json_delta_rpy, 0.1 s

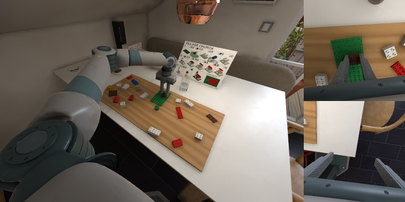R 418 -311 331, 0 0 -100, 0 -100 0, 128. L 680 381 38, 0 0 -100, 10 -99 0, 31. Base. Head 38 43. Camera 116 50 577, 57 45 -69, 62 -78 0

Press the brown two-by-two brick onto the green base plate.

{"right": {"position": {"x": 0.6, "y": 0.0, "z": -0.2}}, "left": {"position": {"x": 0.3, "y": 0.0, "z": 1.8}, "rotation": {"roll": 0.0, "pitch": 0.2, "yaw": 0.0}, "grip": 0.16}}
